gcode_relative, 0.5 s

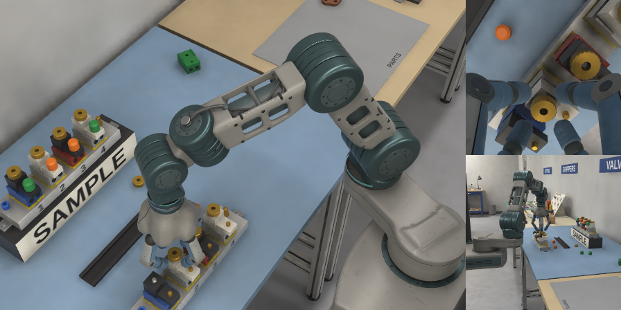R 438 289 108, 0 0 -100, -100 9 0, 40, tips 0 -30 158, 30 0 158, 0 29 158, -30 0 157. Base. Camera -19 742 1149, 37 -52 -77, -82 -57 0

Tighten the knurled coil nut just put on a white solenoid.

G91 G1 X0.0 Y0.0 Z0.0 A0.1 B-0.3 C32.9 S7.4
M100 (thumb) 0.0 12.3 -3.3
M100 (index) -16.2 0.0 -5.5
M100 (middle) 0.0 -15.4 -4.7
M100 (ring) 15.6 0.0 -4.9
